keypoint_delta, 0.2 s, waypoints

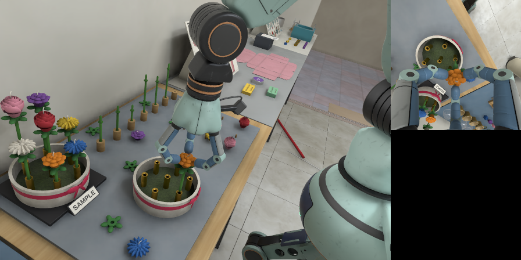R 50 355 419, -1 100 -2, -5 -2 -100, 32, tips 0 -24 132, 22 11 133, -21 11 133. Base. Camera 512, 10 55 83, 98 -18 0

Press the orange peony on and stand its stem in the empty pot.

R501506500497500485499500514t500507496i488494493m512494493 B500500500
